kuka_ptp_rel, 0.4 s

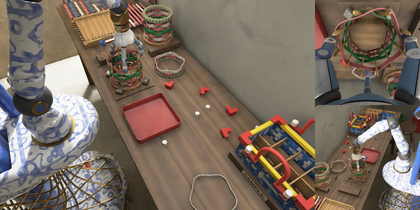R joints -14 16 10 110 -4 52 -33, 445 160 134, 3 1 -100, 51 86 2, 136, tips 0 -79 147, 75 44 143, -53 32 147. Torso joints 476. Base. Camera 195 -593 757, 29 56 -77, 88 -48 -1

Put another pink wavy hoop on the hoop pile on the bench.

PTP_REL {A1 0.06, A2 -0.54, A3 0.06, A4 -0.56, A5 0.15, A6 1.10, A7 -0.12}
GRIP(120.9)
SET_thumb({thumb_x 0.0, thumb_y -0.7, thumb_z 0.9})
